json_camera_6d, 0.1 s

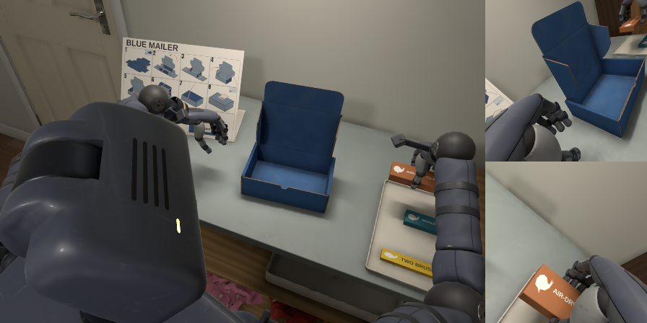R 451 33 930, 1 68 73, 37 -68 63, 53, tips 15 11 125, 21 80 126, 4 79 125, -12 79 122, -28 76 109. L -77 -48 1007, 25 78 58, -78 52 -36, 33, tips 15 -23 125, 20 -71 126, 4 -71 125, -13 -71 121, -28 -74 110. Base. Camera 1601, 1 -72 -69
{"right": {"position": [0.451, 0.033, 0.930], "rotation": [-0.930, -0.263, 0.255, 0.366, -0.683, 0.632], "gripper": 0.053, "thumb": [0.015, 0.011, 0.125], "index": [0.021, 0.080, 0.126], "middle": [0.004, 0.079, 0.125], "ring": [-0.012, 0.079, 0.122], "little": [-0.028, 0.076, 0.109]}, "left": {"position": [-0.077, -0.048, 1.007], "rotation": [0.576, 0.357, -0.735, -0.777, 0.519, -0.357], "gripper": 0.033, "thumb": [0.015, -0.023, 0.125], "index": [0.020, -0.071, 0.126], "middle": [0.004, -0.071, 0.125], "ring": [-0.013, -0.071, 0.121], "little": [-0.028, -0.074, 0.110]}, "base": [0.000, 0.000, 0.000]}

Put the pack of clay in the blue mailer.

{"right": {"position": [0.397, 0.039, 0.919], "rotation": [-0.948, -0.227, 0.222, 0.317, -0.687, 0.654], "gripper": 0.039, "thumb": [0.015, 0.023, 0.124], "index": [0.021, 0.073, 0.125], "middle": [0.004, 0.075, 0.125], "ring": [-0.012, 0.078, 0.122], "little": [-0.028, 0.076, 0.109]}, "left": {"position": [-0.077, -0.048, 1.006], "rotation": [0.576, 0.358, -0.735, -0.777, 0.519, -0.356], "gripper": 0.033, "thumb": [0.015, -0.023, 0.124], "index": [0.020, -0.071, 0.126], "middle": [0.004, -0.071, 0.125], "ring": [-0.013, -0.072, 0.121], "little": [-0.028, -0.074, 0.110]}, "base": [0.000, 0.000, 0.000]}
